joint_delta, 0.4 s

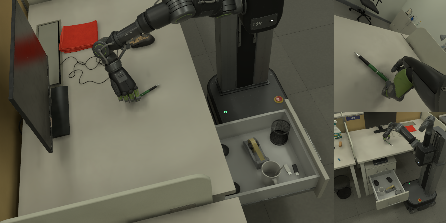R joints 137 39 -77 75 -110 85 52, 269 -563 462, 0 -1 -100, 93 38 0, 20, tips 18 26 97, 20 74 98, 6 50 70, -12 46 64, -26 44 58. Torso joints 576. Camera 1203 -470 1542, -61 1 -79, 19 97 -13

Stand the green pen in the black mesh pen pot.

R481521526502509476480501t500500500i500500500m500500500r500500500l500500500
